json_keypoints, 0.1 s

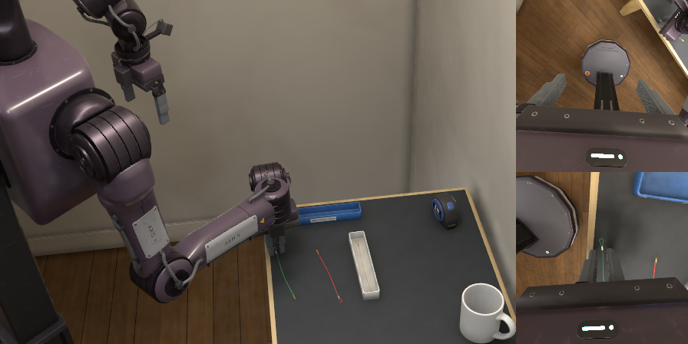R 416 -174 823, -1 0 -100, 88 -47 0, 14. L 307 61 1172, 0 0 -100, 0 -100 0, 110. Camera -349 -1135 2134, 46 59 -66, 73 -67 -10
{"right": {"points": [416.5, -173.9, 942.7, 400.6, -166.0, 822.8, 431.0, -182.1, 822.6]}, "left": {"points": [306.8, 60.7, 1292.4, 306.6, -4.1, 1172.3, 306.6, 125.9, 1172.5]}}

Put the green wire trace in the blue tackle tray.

{"right": {"points": [416.3, -174.8, 934.5, 400.7, -166.7, 814.6, 431.1, -182.8, 814.5]}, "left": {"points": [306.8, 61.0, 1292.3, 306.7, -3.9, 1172.3, 306.7, 126.1, 1172.4]}}
